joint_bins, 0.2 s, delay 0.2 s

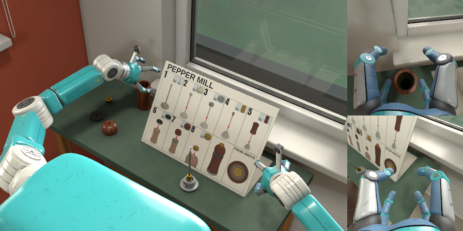R joints 45 62 -38 129 -129 62 -8, 488 -182 162, 63 43 -64, 3 -84 -54, 66, tips 0 -40 123, 40 0 123, 0 39 123, -39 0 123. L joints 52 55 -35 70 -118 43 -39, 711 405 138, 80 -16 -58, 26 -78 57, 97, tips 0 55 123, 55 0 123, 0 -55 123, -56 0 123. Torso joints 438. Camera -353 -406 1121, 63 41 -66, 54 -84 0

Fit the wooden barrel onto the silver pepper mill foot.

128 128 128 128 128 128 128 133 128 128 128 128 128 128 128 128 128 128 128 128 127 127 128 127 127 127 128 196 128 128 128 128 128 128 128 128 128 128 128 128 128
